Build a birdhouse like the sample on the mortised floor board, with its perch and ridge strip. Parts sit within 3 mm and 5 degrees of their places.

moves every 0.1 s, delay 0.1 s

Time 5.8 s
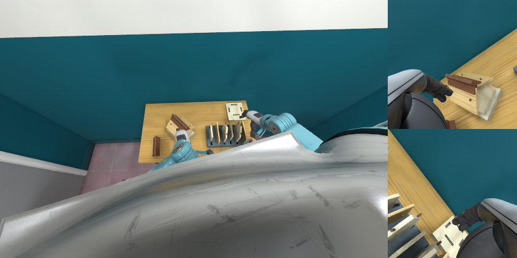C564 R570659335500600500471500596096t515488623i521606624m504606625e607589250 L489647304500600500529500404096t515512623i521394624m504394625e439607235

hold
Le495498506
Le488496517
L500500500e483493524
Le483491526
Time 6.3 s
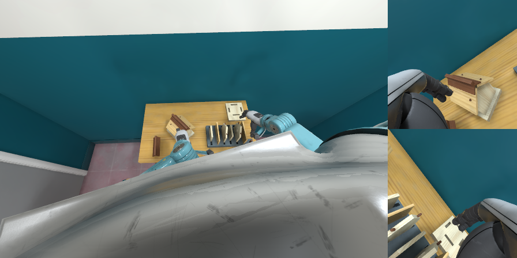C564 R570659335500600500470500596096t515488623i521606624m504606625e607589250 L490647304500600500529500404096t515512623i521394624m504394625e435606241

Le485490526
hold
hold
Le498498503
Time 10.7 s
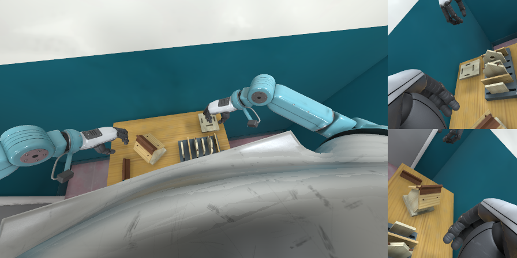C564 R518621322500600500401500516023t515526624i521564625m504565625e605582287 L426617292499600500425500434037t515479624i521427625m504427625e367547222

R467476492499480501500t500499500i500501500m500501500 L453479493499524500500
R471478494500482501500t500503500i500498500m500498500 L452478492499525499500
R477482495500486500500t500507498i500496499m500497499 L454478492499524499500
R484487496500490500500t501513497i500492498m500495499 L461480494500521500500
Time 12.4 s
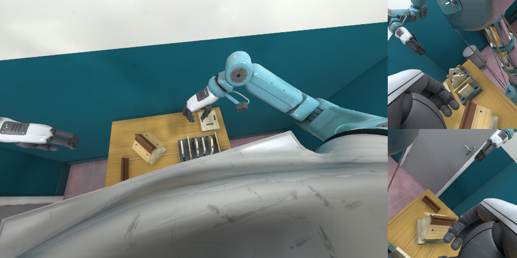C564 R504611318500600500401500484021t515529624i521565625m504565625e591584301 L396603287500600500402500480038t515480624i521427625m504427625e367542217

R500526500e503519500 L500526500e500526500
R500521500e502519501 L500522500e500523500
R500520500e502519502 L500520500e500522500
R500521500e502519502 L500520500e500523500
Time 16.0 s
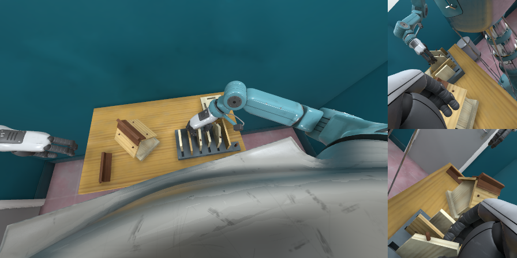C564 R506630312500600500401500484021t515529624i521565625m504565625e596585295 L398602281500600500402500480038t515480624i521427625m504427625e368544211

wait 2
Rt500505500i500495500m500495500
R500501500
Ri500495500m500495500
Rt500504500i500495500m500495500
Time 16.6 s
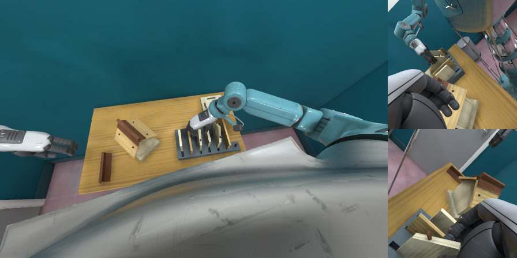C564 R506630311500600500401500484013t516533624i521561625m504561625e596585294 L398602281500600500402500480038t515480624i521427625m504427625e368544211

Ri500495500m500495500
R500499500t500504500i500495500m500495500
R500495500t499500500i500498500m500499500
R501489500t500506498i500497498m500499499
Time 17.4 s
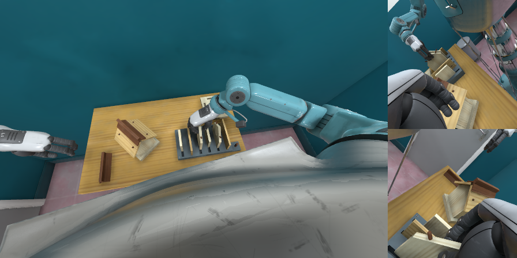C564 R506622311500600500401500484005t515536624i521556625m504557625e597582297 L398602281500600500402500480038t515480624i521427625m504427625e368544211

R504460508501507502500i500490496
R507471516502513504500
R511484524503519506500
R514495530504524508500
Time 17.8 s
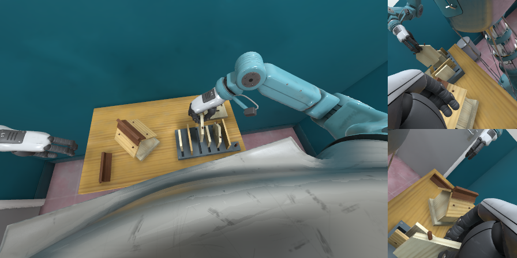C564 R508604316496600502400496498005t515536624i522556625m503556626e601576299 L398602281500600500402500480038t515480624i521427625m504427625e368544211

R515500534505527508500
R515501534505528509500
R515501534505528509500
R516502534505528509500e506510478
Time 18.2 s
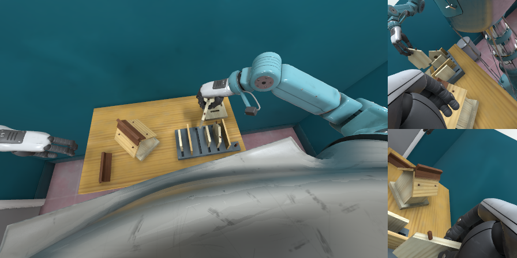C564 R513604330486598512408483535005t515536624i522556625m503556626e609575291 L398602281500600500402500480038t515480624i521427625m504427625e368544211

R515502534505528509500
R514503534505528509500
R513507532505527508500
R512513529505525507500
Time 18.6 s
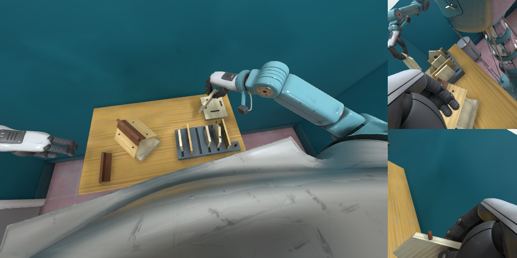C564 R519605345481595525431469566005t515536624i522556625m503556626e607583282 L398602281500600500402500480038t515480624i521427625m504427625e368544211

R511520526504522506500
R510526523503519506500
R509529522504518505500
R509529521504518505500
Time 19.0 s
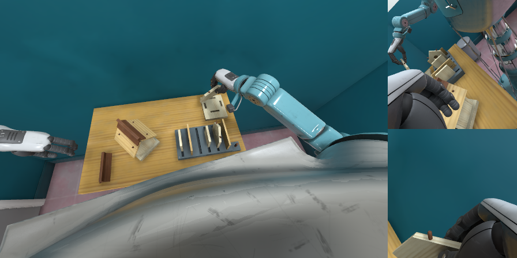C564 R524613356481592535457460581005t515536624i522556625m503556626e598594273 L398602281500600500402500480038t515480624i521427625m504427625e368544211

R508528520503518505500
R507526519503516505500
R505521514502512503500
R503514509501508502500
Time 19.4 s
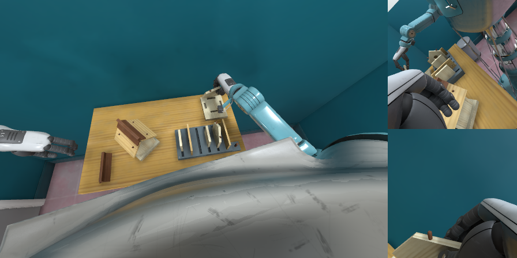C564 R527623364483589542478455586005t515536624i522556625m503556626e588601268 L398602281500600500402500480038t515480624i521427625m504427625e368544211

R501507505501505501500
hold
hold
hold
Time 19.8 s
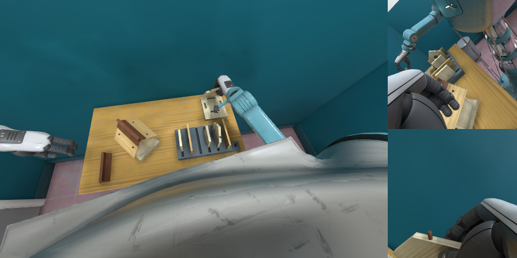C564 R528626367485588545486453587005t515536624i522556625m503556626e582604265 L398602281500600500402500480038t515480624i521427625m504427625e368544211

R500504499500500498500
R499508499500500497500
R499508500500500497500i499491497m501494497
R500506500
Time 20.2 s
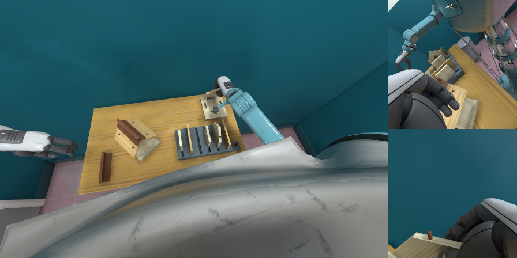C564 R528628366487589545485454587005t515536624i522556625m503556626e582604265 L398602281500600500402500480038t515480624i521427625m504427625e368544211

R502503500
R503502500500501500500
R499501500501502497500
R493501498501503494500
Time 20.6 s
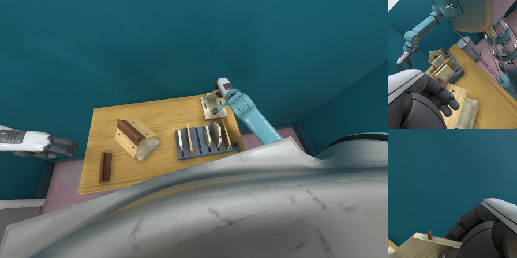C564 R529630366489589545484454587005t515536624i521556625m504556625e581604265 L398602281500600500402500480038t515480624i521427625m504427625e368544211

R494501496501502495500
R497500497499501498500
R499497505492501498500
R498494515485500497500
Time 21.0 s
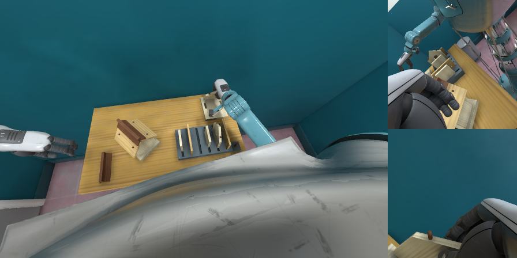C564 R527630365495590544484456588005t515536624i521556625m504556625e577605266 L398602281500600500402500480038t515480624i521427625m504427625e368544211

R496494520481500496500
R496496522479500496500
R496496522479500497500 L500500500
R496497521481500497500
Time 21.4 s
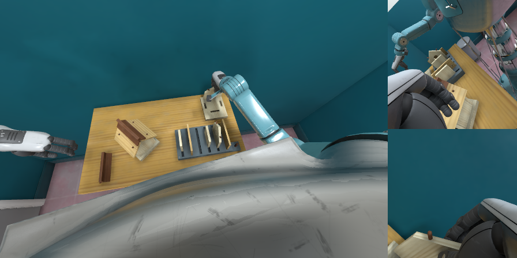C564 R526629372500597522483478596005t515536624i521556625m504556625e574602281 L398602281500600500402500480038t515480624i521427625m504427625e368544211

R497499514488500498500
R498501506
R500504502
R500505502
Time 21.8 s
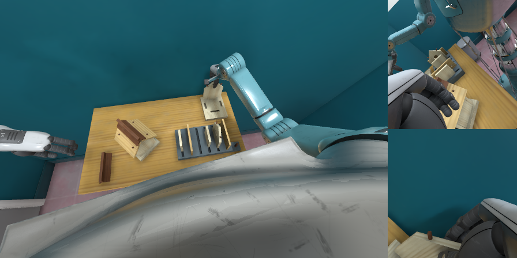C564 R525628377503600504482496598005t515536624i521556625m504556625e569598293 L398602281500600500402500480038t515480624i521427625m504427625e368544210

R499505503
R499505503
hold
hold
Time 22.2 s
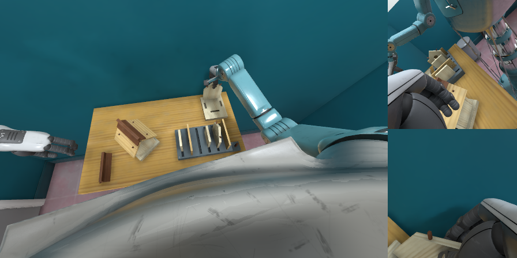C564 R525631378503600504482496598005t515536624i521556625m504556625e568598293 L398602281500600500402500480038t515480624i521427625m504427625e368544211

R500501500
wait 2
R500500500t501508497i499495498m500497498
Rt501500500i500499500m500499500
R500499500503500501500t500499500i500501500m500501500
R500498499506499501500t500499500i500502500m500502500
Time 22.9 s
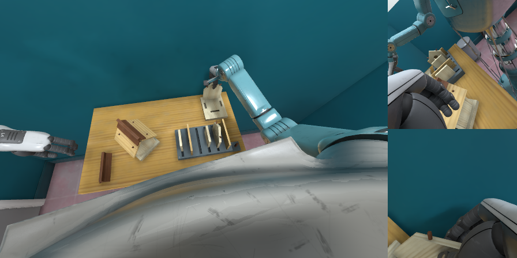C564 R525631378502600506482495598008t516534624i521557626m504557626e568598293 L398602281500600500402500480038t515480624i521427625m504427625e368544211

R501491498508499501500t500499500i500502500m500503500
R500483497508499502500t500498500i500503500m500503500
R500473496506498501500t500494500i500507500m500507500
R501467492503495500500t500495500
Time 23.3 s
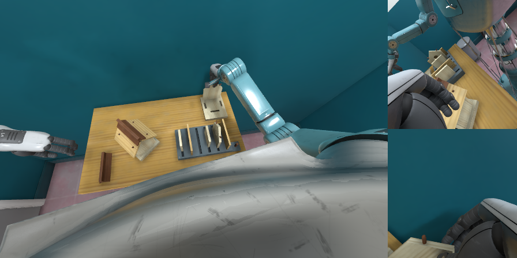C564 R525626378500599516481485597012t515533624i521560626m504560626e571599290 L398602281500600500402500480038t515480624i521427625m504427625e368544211

R501471483500488499500e522493502
R501481472498480498500
R502491464497474498500
R502496459497471498500
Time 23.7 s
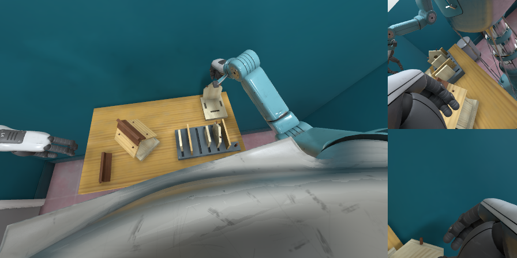C564 R525615367498599515457485589022t515528624i521565626m504565626e583596288 L398602281500600500402500480038t515480624i521427625m504427625e368544211

R501498457497470498500
R501499457496470497500
R501500457496469497500
R501500457496469498500
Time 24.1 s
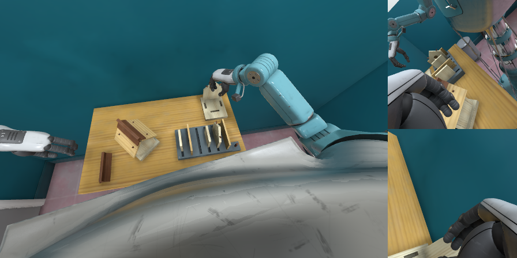C564 R525614349497599511423491563022t515528624i521565626m504565626e597590285 L398602281500600500402500480038t515480624i521427625m504427625e368544211

R501500457496469498500
R502499457496469498500e519485498
R502499457496469497500
R501500457496470497500
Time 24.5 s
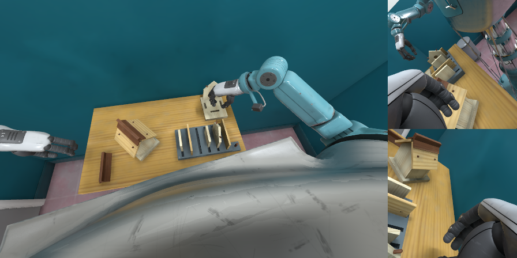C564 R526614331497600505403496524022t515528624i521565626m504565626e606584283 L398602281500600500402500480038t515480624i521427625m504427625e368544211

R501502460496471498500
R501505464497474498500
R500512474498481498500
R500521484498489499500
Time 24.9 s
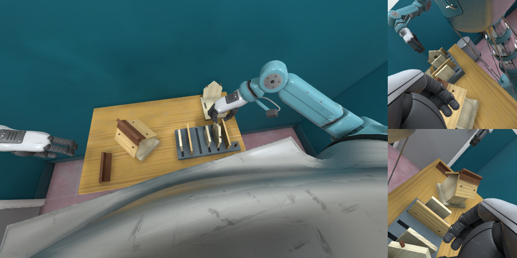C564 R526615317499600501400499491022t515528624i521565626m504565626e609581284 L398602281500600500402500480038t515480624i521427625m504427625e368544211

R500527492498495500500
R501528497
R500522500
R500515501
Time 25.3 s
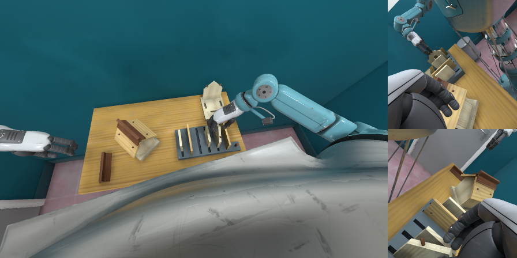C564 R526626315500600500401500484022t515528624i521565626m504565626e608583281 L398602281500600500402500480038t515480624i521427625m504427625e368544211

R500507500
R500503500
hold
hold
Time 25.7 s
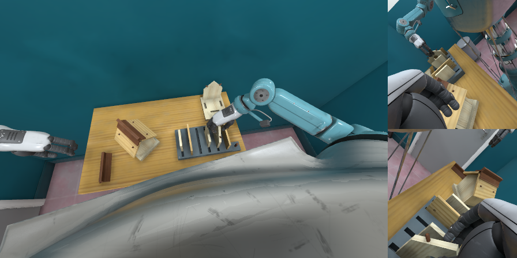C564 R526629315500600500401500484022t515528624i521565626m504565626e607584280 L398602281500600500402500480038t515480624i521427625m504427625e368544211

hold
Rt500505500i500494500m500494500
hold
Rt500505500i500494500m500494500
R500501500t500505500i500494500m500494500
Ri500494500m500494500
